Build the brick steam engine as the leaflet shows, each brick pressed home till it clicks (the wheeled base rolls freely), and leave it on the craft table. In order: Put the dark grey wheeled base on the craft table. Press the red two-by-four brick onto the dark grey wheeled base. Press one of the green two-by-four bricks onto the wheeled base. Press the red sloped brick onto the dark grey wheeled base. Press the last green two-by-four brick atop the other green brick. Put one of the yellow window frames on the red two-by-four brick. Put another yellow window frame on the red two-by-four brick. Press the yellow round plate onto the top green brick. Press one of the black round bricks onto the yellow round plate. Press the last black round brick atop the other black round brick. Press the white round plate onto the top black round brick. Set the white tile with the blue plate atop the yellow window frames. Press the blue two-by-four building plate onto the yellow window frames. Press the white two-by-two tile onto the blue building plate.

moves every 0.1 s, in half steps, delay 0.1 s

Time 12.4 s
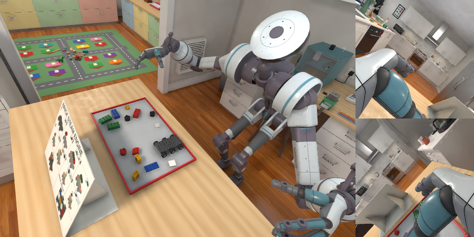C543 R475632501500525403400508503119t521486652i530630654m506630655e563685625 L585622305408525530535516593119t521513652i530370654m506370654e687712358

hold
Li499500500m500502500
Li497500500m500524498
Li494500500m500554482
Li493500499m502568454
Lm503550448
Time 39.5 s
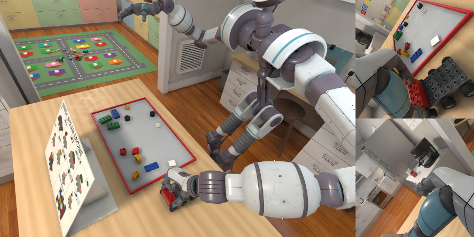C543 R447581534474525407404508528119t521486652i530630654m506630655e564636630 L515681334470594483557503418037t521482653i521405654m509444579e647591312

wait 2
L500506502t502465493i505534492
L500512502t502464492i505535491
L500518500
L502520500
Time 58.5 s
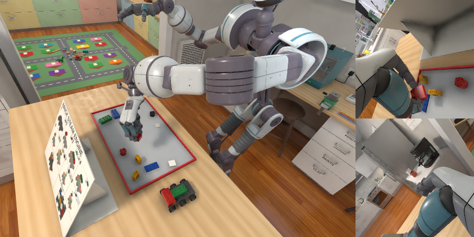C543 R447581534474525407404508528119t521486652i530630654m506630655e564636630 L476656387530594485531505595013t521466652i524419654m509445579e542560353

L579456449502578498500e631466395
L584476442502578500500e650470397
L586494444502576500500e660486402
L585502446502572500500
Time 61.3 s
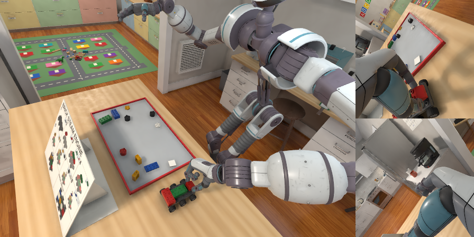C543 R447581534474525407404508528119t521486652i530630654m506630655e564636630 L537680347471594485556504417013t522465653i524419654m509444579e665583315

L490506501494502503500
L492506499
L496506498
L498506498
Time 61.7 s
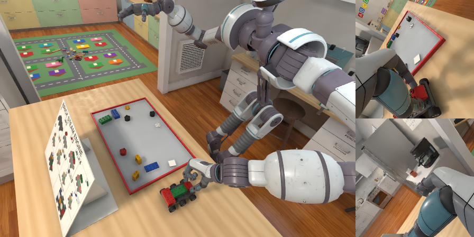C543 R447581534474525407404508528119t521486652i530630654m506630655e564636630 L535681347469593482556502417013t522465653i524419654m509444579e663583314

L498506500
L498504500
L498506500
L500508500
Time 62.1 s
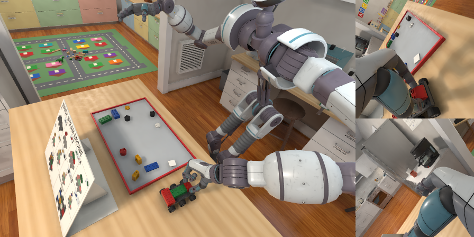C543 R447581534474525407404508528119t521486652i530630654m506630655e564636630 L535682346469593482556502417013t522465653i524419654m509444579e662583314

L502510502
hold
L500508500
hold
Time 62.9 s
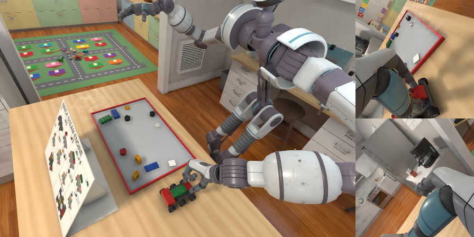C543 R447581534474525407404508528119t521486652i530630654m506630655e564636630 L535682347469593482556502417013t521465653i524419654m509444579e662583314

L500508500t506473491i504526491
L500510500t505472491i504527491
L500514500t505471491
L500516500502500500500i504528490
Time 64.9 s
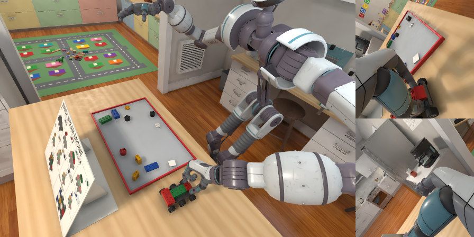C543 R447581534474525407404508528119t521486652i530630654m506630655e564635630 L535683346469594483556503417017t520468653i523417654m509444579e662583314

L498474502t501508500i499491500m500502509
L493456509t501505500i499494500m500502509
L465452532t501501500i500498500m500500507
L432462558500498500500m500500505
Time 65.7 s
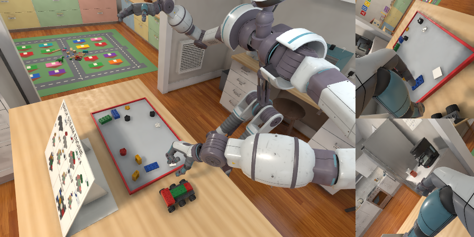C543 R447581534474525407404508528119t521486652i530630654m506630655e564635630 L515673362470594482558503419027t521474653i522409654m509445592e645580311

L403500587500494502500
L403502587500492502500
L399500588500492502500
L399502588500492504500
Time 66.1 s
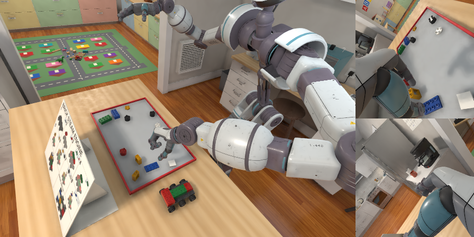C543 R447581534474525407404508528119t521486652i530630654m506630655e564635630 L498672377471594480561503421026t521474653i522409654m509446593e617580311

L399500588500492502500e375522532
L401502587500492502500e376522540
L399498588500492502500e377522548
L401502585500492502500e383526553
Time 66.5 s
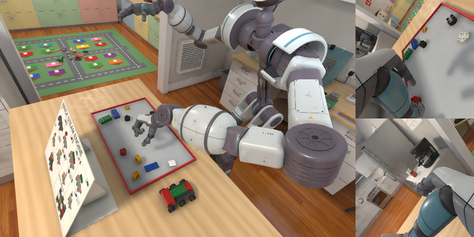C543 R447581534474525407404508528119t521486652i530630654m506630655e564635630 L475672397471593479566503425026t521474653i522409654m509446593e591584317

L401500585498492504500e388522559
L401502585498492504500
L401502585498492502500
L401504585500492502500
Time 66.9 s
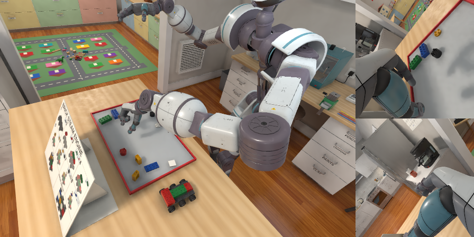C543 R447581534474525407404508528119t521486652i530630654m506630655e564635630 L455672414472593477570504429026t521474653i522409654m509446593e567588329

L399506586500492502500e403518583
L401512583500492502500e405518591
L401516583498494502500e412520596
L408526579498496502500e422528595
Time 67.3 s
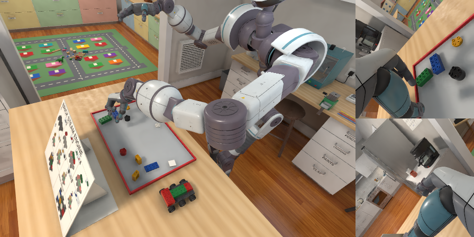C543 R447581534474525407404508528119t521486652i530630654m506630655e564635630 L435673431473593475574504433026t521474653i522409654m509446593e547591346

L426538561e442532579
L452544540e464532556
L478532517
L492512503
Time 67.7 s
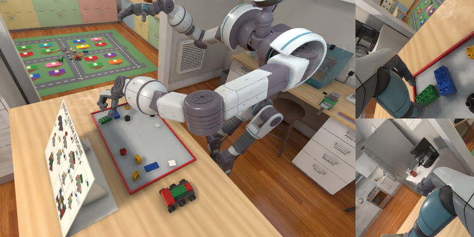C543 R447582534474525407404508528119t521486652i530630654m506630655e564635630 L422680442473593474575503434026t521474653i522409654m509446593e534597363

hold
hold
hold
hold
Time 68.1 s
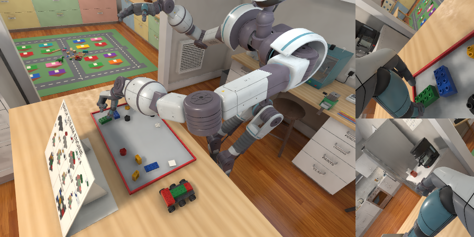C543 R447581534474525407404508528119t521486652i530630654m506630655e564635630 L421681442472593474575504434026t521474653i522409654m509446593e534598364

L497516494500498500500
L495530492500496500500t500499500
L495542494t500496500i500503500
L496538498
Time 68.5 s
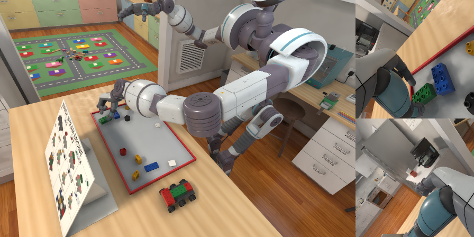C543 R447581534474525407404508528119t521486652i530630654m506630655e564636630 L421684442473593474576504435026t521474653i522409654m509446593e534600364

L500526498t500496500
Lt500497500i500503500
Lt500497500
L500500500t500497500i500503500
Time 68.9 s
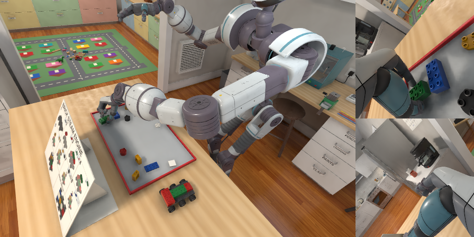C543 R447581534474525407404508528119t521486652i530630654m506630655e564635630 L420689441473593474576504435020t522469653i522413654m509446593e534604365

Lt499497500i500503500
L500496500t499497500
L504470496t500497500i501503500e503476488
L514442484t500497500i500503500e509458471
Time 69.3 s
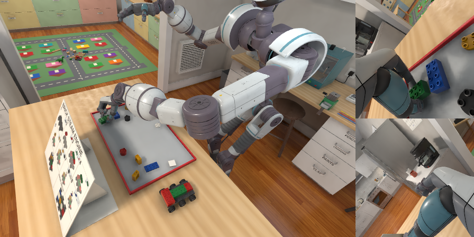C543 R447581534474525407404508528119t521486652i530630654m506630655e564636630 L421689441473593474576504435015t521466653i523416654m509446593e534604365

L542428457500502500500i500502500e533450438
L573436430500504500500t501492498i501508498m500500497e561454411
L593450409500506500500t501485496i502515496m500501496e583460394
L598466403502506498500t501484496i502516496e593464397
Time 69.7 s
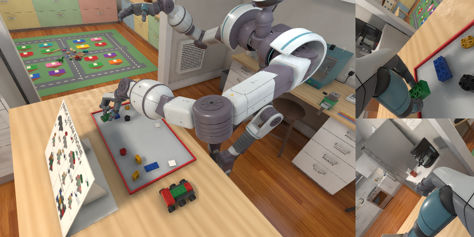C543 R447581534474525407404508528119t521486652i530630654m506630655e564636630 L430676432471592474575505434013t521465653i523417654m509446591e540595354

L602484400502508498500t501484496i502516496m500500496e600472402
L600486400500508498500m500500496e606472408
L604494402500508498500m500500496e611474415
L602494402500508498500m500500496
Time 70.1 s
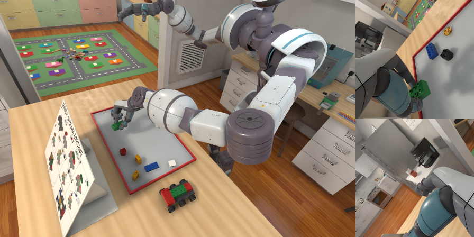C543 R447582534474525407404508528119t521486652i530630654m506630655e564636630 L450672413470592476571505430012t521464653i523418654m509446586e560589334

L602496400500510498500
L603502398500510496500m500500496
L601502398500510498500e625468446
L602502400500510498500t502484496m500500497e628466454
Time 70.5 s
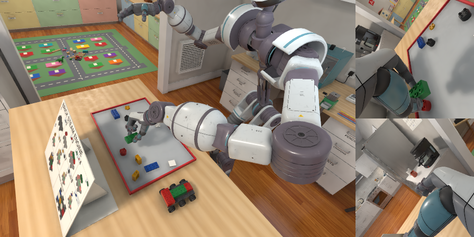C543 R447581534474525407404508528119t521486652i530630654m506630655e564636630 L471671393469592478567505426012t521464653i523418654m509446582e584585320

L602502400500510498500e631470461
L602502400500508498500m500499498e633476469
L602502400500508498500
L601502398500508498500
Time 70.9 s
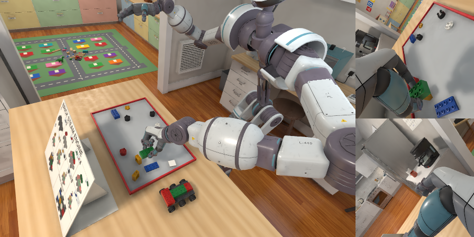C543 R447581534474525407404508528119t521486652i530630654m506630655e564636630 L491671374467592480562505421012t521464653i523418654m509445579e610579312

L601502398500508496500
L601504398500508496500
L602506400500506498500
L598510405500506498500
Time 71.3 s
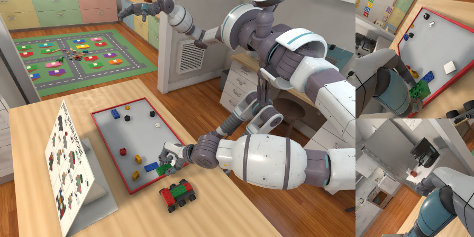C543 R447581534474525407404508528119t521486652i530630654m506630655e564636630 L512671355467592482557504418012t521464653i523418654m509445579e638580310

L576520423
L551530448
L523526473
hold
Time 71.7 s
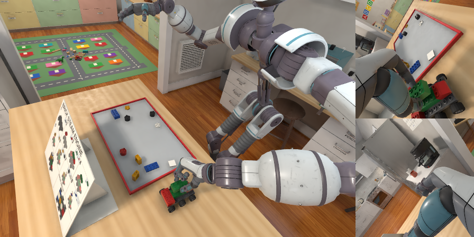C543 R448581534474525407404508528119t521486652i530630654m506630655e564636630 L526675341466593483555504417012t521464653i523418654m509445579e657582313

hold
hold
hold
L500502498500498498500
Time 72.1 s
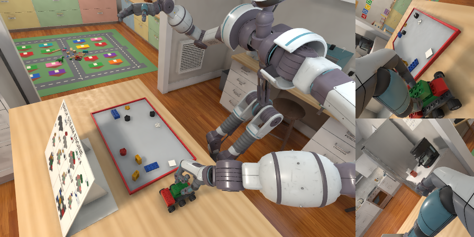C543 R447581534474525407404508528119t521486652i530630654m506630655e564636630 L526675341467593482555504417012t521464653i523418654m509445579e657582313

L497506494
L495506494
L496506498
L498504500
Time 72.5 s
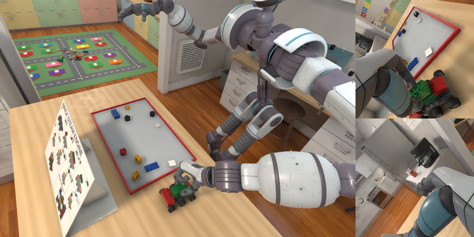C543 R447581534474525407404508528119t521486652i530630654m506630655e564636630 L526676340468593482556503417012t521464653i523418654m509445579e657582313

L500504500
L500504498
L498506500
L498508500
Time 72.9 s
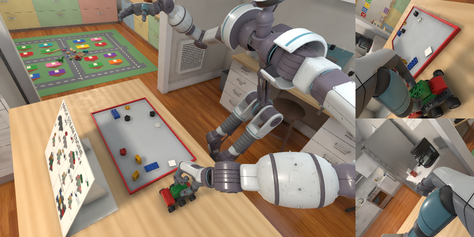C543 R447581534474525407404508528119t521486652i530630654m506630655e564636630 L525677340468593482556503417012t521464653i523418654m509445579e656582312

L500508500
L502508500
hold
hold
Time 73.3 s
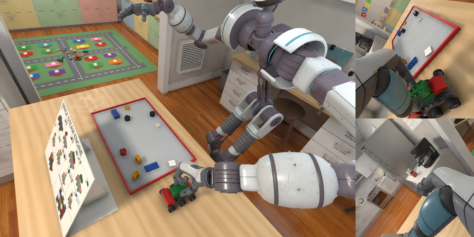C543 R447581534474525407404508528119t521486652i530630654m506630655e564636630 L525678340468593482556504417012t521464653i523418654m509445579e656582312

hold
L500510498t503481494i503519495m500499500
L500512498t504473491i504526491
L500518498502500500500t505472491i505528491
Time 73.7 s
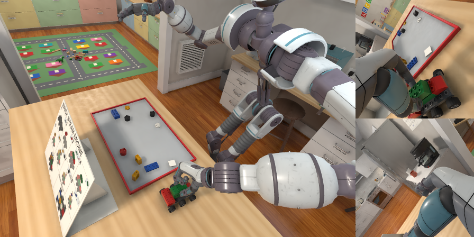C543 R447581534474525407404508528119t521486652i530630654m506630655e564636630 L525678340468593482556504417012t521463653i523418654m509445579e656582312

L502524498t505472490i505529490
L502528500
L502530500
L502528500
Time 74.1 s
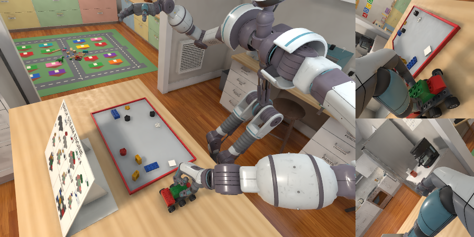C543 R448581534474525407404508528119t521486652i530630654m506630655e564636630 L525679340467593482556505418012t520463652i523418654m509444579e655582312

hold
L500526498
hold
Lt505472491
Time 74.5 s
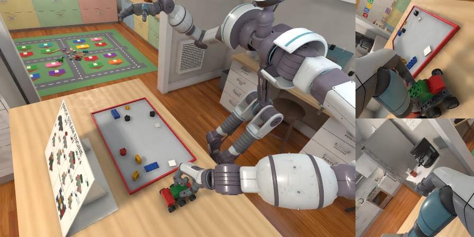C543 R448581534474525407404508528119t521486652i530630654m506630655e564636630 L525679340467593482557505418011t519463652i523418654m509444579e655582312

hold
hold
hold
L500510500502502498500t503483495i503518495
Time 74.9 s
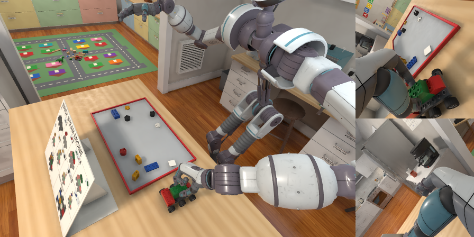C543 R448581534474525407404508528119t521486652i530630654m506630655e564636630 L525679340467593482557505418011t519463652i523418654m509444579e655582312

L500496500t500497499i500503499
L500494498t500501500i500499500
hold
L500496500
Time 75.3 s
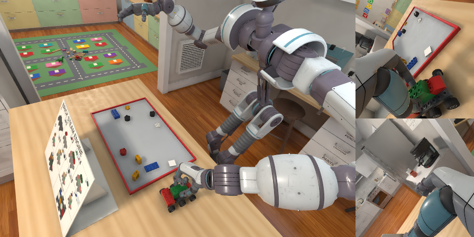C543 R447581534474525407404508528119t521486652i530630654m506630655e564636630 L525679340467593484556505417015t519465652i523416654m509444579e656582312

Lt500501500i500499500
Lt500503500i500497500
L500496500t501509500i499493500m500501506
L498474500t502509500m500502509
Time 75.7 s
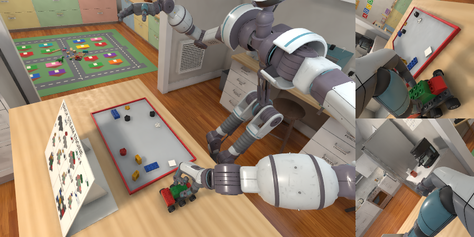C543 R447581534474525407404508528119t521486652i530630654m506630655e564635630 L525678340467593483556505417018t519467652i523414654m509444579e656582312

L491452507i499497500m500502509
L460452535500496500500t501502501m500500507
L423472567500492498500m500499505e416488485
L395490586502490498500m500499504e373482484
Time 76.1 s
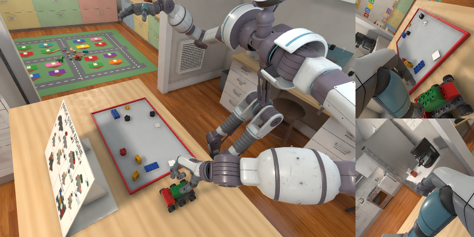C543 R448581534474525407404508528119t521486652i530630654m506630655e564635630 L521670344467593483557505418027t521475653i522409654m509446589e655581312

L385496589502488498500e356478490
L387502591502486498500e353484498
L392502593502484498500e352488506
L392506593502486500500e357496514
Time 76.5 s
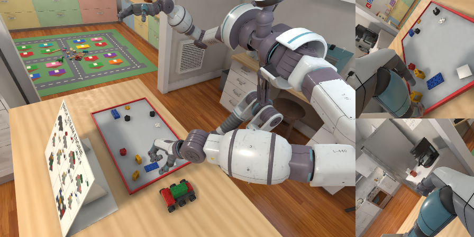C543 R447582534474525407404508528119t521486652i530630654m506630655e564635630 L501669359471594481564504423027t521474653i522409654m509445592e628578310

L397516588502488500500e360510524
L417534568502490500500e394522522
L447548544e424530521
L478540521
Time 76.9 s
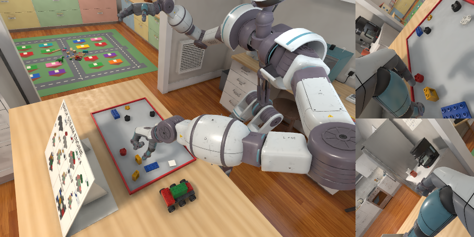C543 R447581534474525407404508528119t521486652i530630654m506630655e564635630 L479673376475595480571504429027t521474653i522409654m509445592e601578314

hold
hold
hold
hold
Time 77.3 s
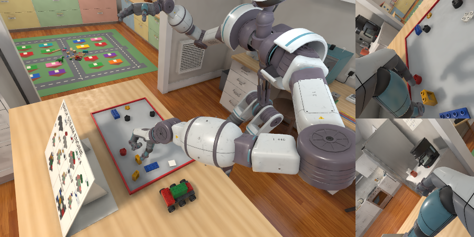C543 R447581534474525407404508528119t521486652i530630654m506630655e564635630 L478677378474594480571505430027t521474653i522409654m509445592e597581315

hold
hold
L500502498
L500502498
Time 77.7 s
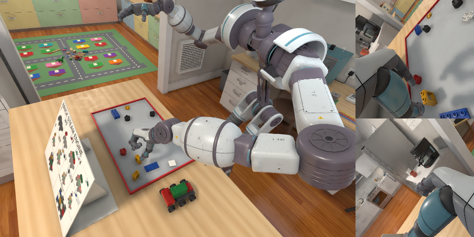C543 R447581534474525407404508528119t521486652i530630654m506630655e564636630 L477677378474594480571505429027t521474653i522409654m509445592e597581315

hold
hold
L500516500
L500532500t500498500
L502542500t500494500i500504501
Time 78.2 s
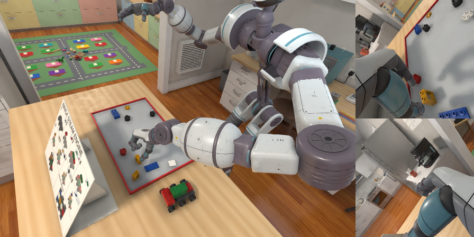C543 R447581534474525407404508528119t521486652i530630654m506630655e564635630 L477679378474594480571505429027t521474653i522409654m509445592e597582315

L500536500
L500524500t500495500i500505500
Lt500495500i501506500
Lt500496500i501507500
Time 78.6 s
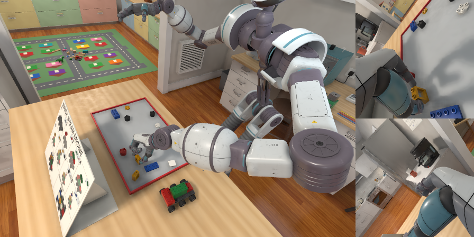C543 R447581534474525407404508528119t521486652i530630654m506630655e564636630 L477685378474594480571505429018t521468653i522413655m509445592e595586316

Lt500496500i501506500
Lt500499499i500503499
L500498500500498500500t501493498i501508498m500500499
L502472498500496500500t501486496i502514496m500501496
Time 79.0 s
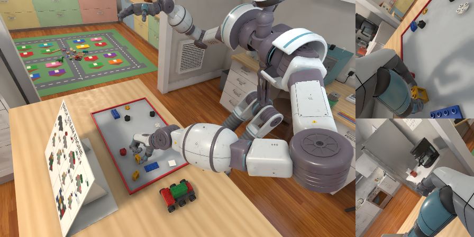C543 R447581534474525407404508528119t521486652i530630654m506630655e564636630 L477685378474594480571505429015t521466654i523417655m509445592e595586316

L507444491500490500500t502481495i503517495e523476491
L525420467500470500500m500500496e553480484
L544422445500448500500m500500496e574494482
L560440425500430500500i502517495m500500496e583506483
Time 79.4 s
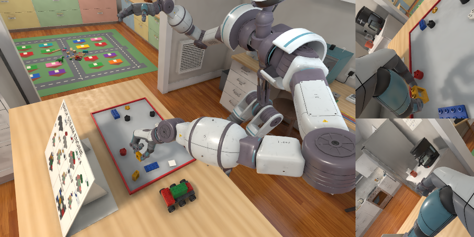C543 R447581534474525407404508528119t521486652i530630654m506630655e564636630 L479676375476594478577505436012t521465653i523419655m509446589e600583314

L563460415498422500500m500500496
L565484412498420498500
L561494413498420498500m500500496
L563500413498420498500e530504497
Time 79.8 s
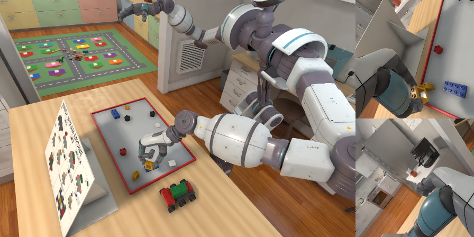C543 R447581534474525407404508528119t521486652i530630654m506630655e564636630 L494666357492594468599504489013t521465653i523419655m509446584e616585311

L564502408498420498500m500500496e524500497
L570504404498424498500e528498497
L570512404498432498500m500499498e528504499
L556522423498454498500e526504499
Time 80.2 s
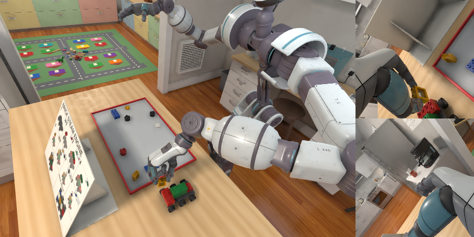C543 R447581534474525407404508528119t521486652i530630654m506630655e564636630 L508667339509595469591504541013t521465653i523419655m509446579e623585310

L537528450498476498500
L519524476
hold
hold
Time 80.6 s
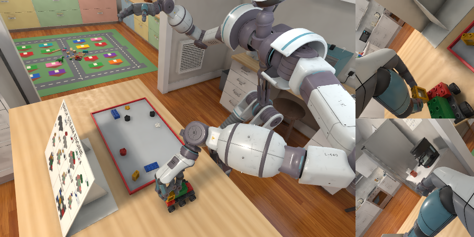C543 R447581534474525407404508528119t521486652i530630654m506630655e564636630 L516671329515594470584504555013t521465653i523419655m509445579e628586310

L500502500500498498500
L500502500
L500500500500500500500
hold
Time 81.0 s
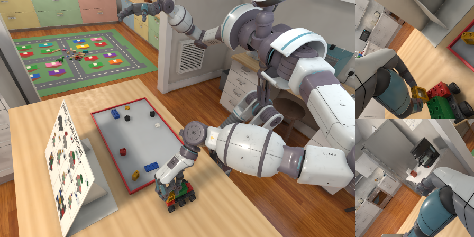C543 R447581534474525407404508528119t521486652i530630654m506630655e564636630 L516671330516594470583504555013t521465653i523419655m509445579e627586310

L500500500
L504504500500502502500
L506506497502504504500
L508508497
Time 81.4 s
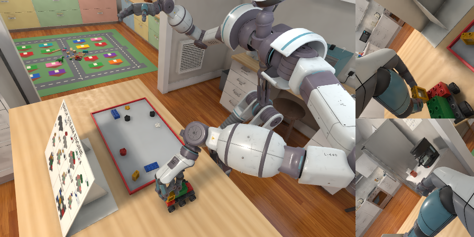C543 R447581534474525407404508528119t521486652i530630654m506630655e564636630 L516671330514594470584505554013t521465653i523419655m509445579e628586310

L504506498
L502506500
L502504498
L502506500
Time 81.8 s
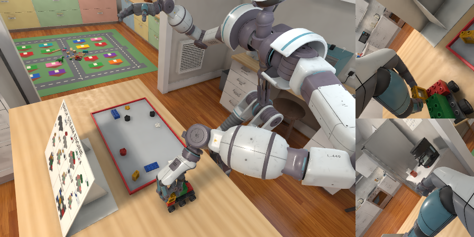C543 R447581534474525407404508528119t521486652i530630654m506630655e564636630 L517672329513595471584505554013t521465653i523419655m509445579e630586310

L502506500
L500506500
L500510500
L500516500
